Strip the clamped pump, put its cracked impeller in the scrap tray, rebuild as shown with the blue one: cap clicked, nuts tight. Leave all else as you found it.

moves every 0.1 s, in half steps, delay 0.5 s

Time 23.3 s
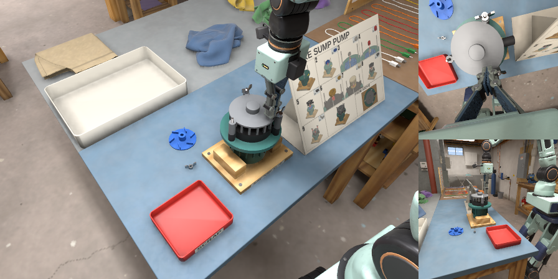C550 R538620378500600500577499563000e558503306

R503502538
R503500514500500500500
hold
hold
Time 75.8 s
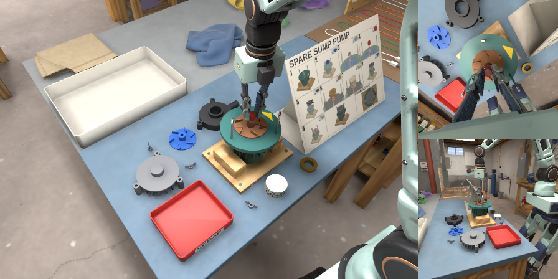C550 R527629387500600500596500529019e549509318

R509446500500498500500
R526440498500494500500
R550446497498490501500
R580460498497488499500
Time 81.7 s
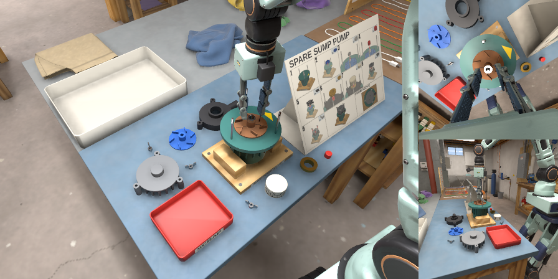C550 R526629388500600500596500530037e549509318

R500500500500500500475
hold
hold
hold
hold
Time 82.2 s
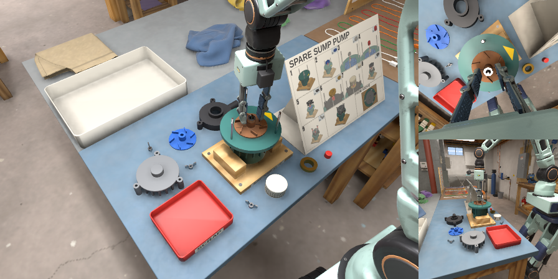C550 R527631387500600500596500530037e549510319

hold
R500492500
R500472500500500500490
R498456501500498500500
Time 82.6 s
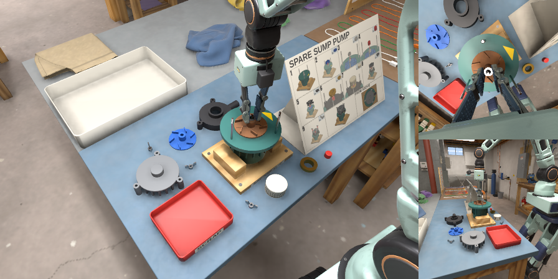C550 R527631387500600500596500530020e549510319

R493452499500494500500
R476464496499488498500
R445482494499482498500
R420502491500480500500
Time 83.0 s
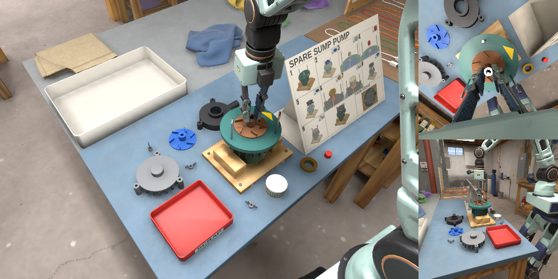C550 R527628387500600500596500530019e550509318

R403516490500480500500
R398524488500480500500
R396532489501478502500
R399536490501478502500
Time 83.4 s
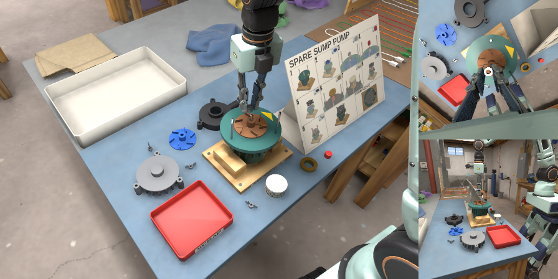C550 R523620387500600500593500536019e551507315

R398540488501478502500
R399544490501480502500
R398546488501480502500
R403548490501480502500
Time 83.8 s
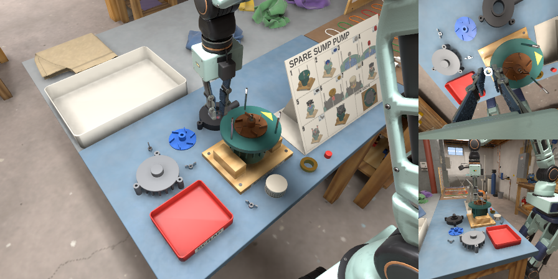C550 R499625384501600500585499552019e540513319

R405552489501478502500
R408556490501478502500
R409560492501480502500
R413566492501480502500
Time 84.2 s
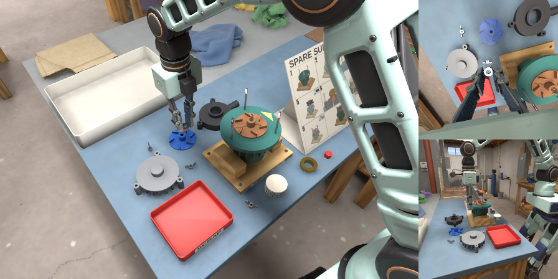C550 R476635382501600500576500565019e528522325

R422572492501478502500
R435576494502480504500
R453574496502480504500
R472568498501482502500
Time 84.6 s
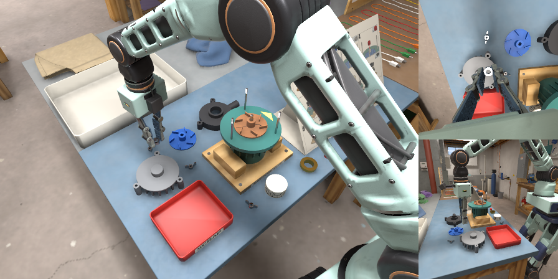C550 R456647379501600499564500577019e515536329

R489550501501490502500
R498534501501496502500
R501514502
hold
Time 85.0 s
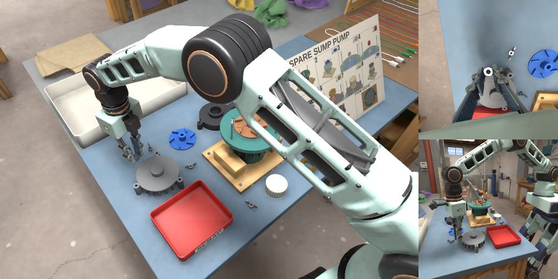C550 R442662377501600499553500585019e506550331

hold
R500502500500500500514
hold
hold
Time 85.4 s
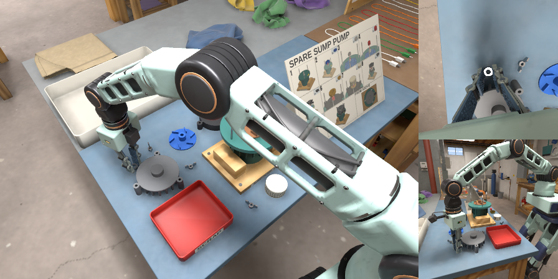C550 R440672377500600500547500588019e503559333

R500500500
hold
hold
R500492500
R501472502500502500500
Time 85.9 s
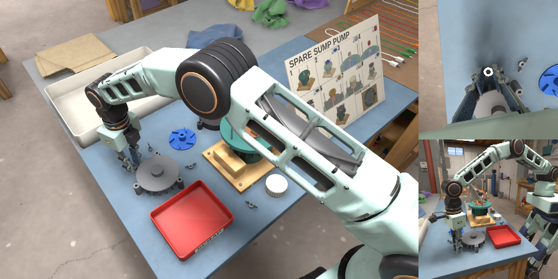C550 R440672377500600500547500588030e503559333

R509450504500504500500
R529432513500506500500
R548424521500510500506
R563422527500510500500
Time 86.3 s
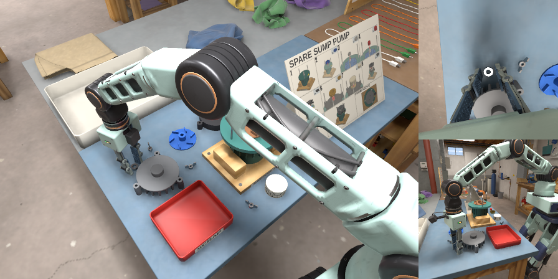C550 R440672377500600500547500588033e503559333

R571428527499510498500
R578430526499510498500
R581434524499510498500e548442489
R584438521499510498500e547444486
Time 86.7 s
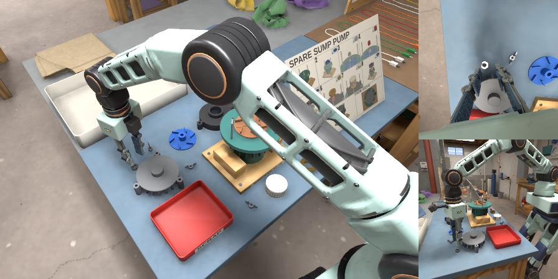C550 R446657380500600501551500586035e509547332

R587442517499512498500
R589444516499510498500
R592446515499510498500
R595450511499510498500
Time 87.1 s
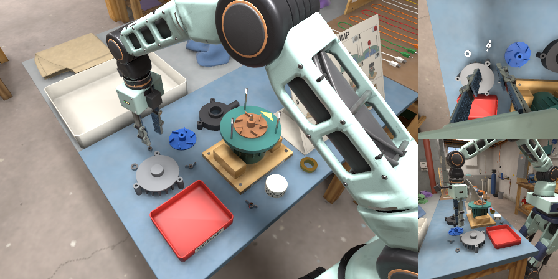C550 R462642386500600501558500582039e520533331

R597454507499510498500
R599458502499510498500
R602466498499512498500
R602476494499510498500
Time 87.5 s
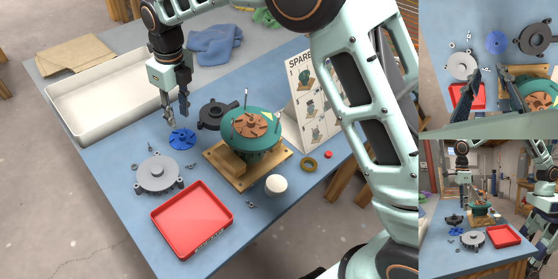C550 R482629390500600501564500577039e532521327

R601490492499510498500
R592512488497510499500
R572534487497510499500
R545554491500512500500
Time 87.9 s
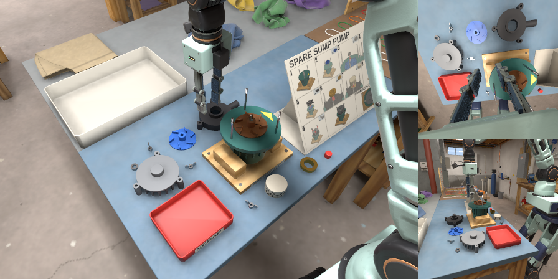C550 R501621391500600501569500572039e541514323

R524560495502510499500
R508550498
R502534499
hold
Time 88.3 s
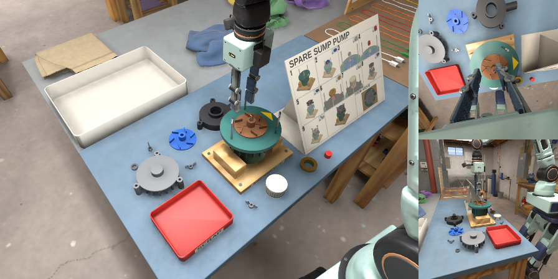C550 R524622388500600500576500565039e552508317

R499502498
hold
hold
R500500500500500500472
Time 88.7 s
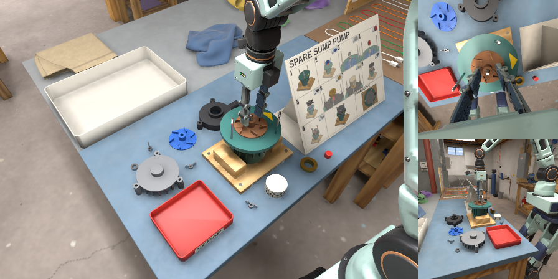C550 R527633388500600500578500562039e551510321

hold
hold
hold
hold
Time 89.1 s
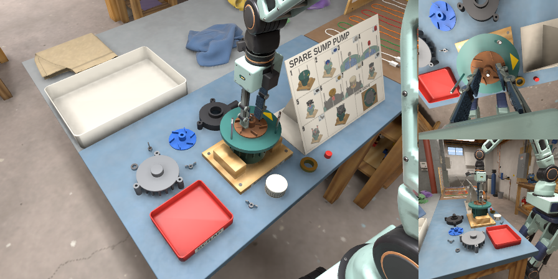C550 R527633387500600501578500562039e551510321

hold
R501492502
R500472500
R500452500
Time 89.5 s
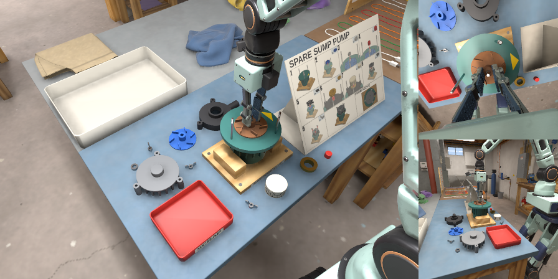C550 R527633387500600501578500562021e551510321

R500436500
R499426498
R493418490497500499500
R481420476
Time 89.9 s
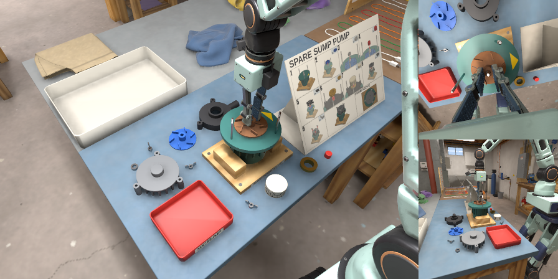C550 R527632387500600500578500562020e551510321

R466438454
R453460436
R443488426
R440510420
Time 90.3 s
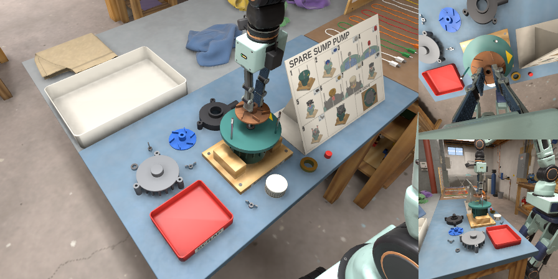C550 R526617387500600501578500562020e554506314

R438528419
R440538420
R442550424
R447556428
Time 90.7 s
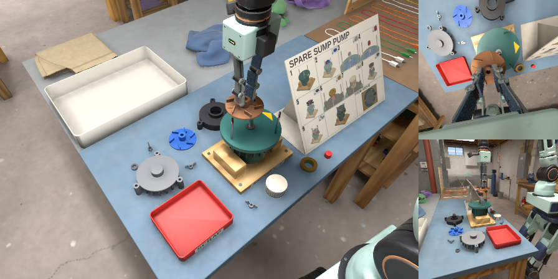C550 R518605376500600500578499562020e556502305

R449562434
R452568435
R455574440
R458578447
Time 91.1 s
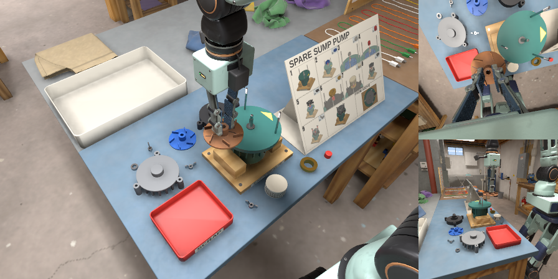C550 R503614356501600500578499562020e555501298

R466584454
R472586462499500503500
R480578474
R488566486
